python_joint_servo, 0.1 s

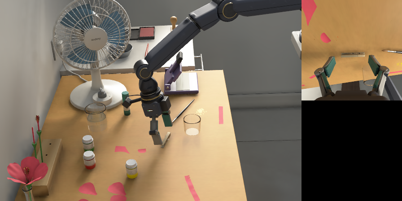R joints -16 81 5 44 2 66 34, 615 191 30, -22 7 -97, -31 -95 0, 89. Camera 555 1473 948, 6 -85 -52, -100 -3 -6
arm.servo_j([-0.272, 1.422, 0.092, 0.767, 0.042, 1.144, 0.589])
arm.gripper.move(0.089)

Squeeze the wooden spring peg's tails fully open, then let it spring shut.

arm.servo_j([-0.270, 1.454, 0.090, 0.749, 0.042, 1.128, 0.584])
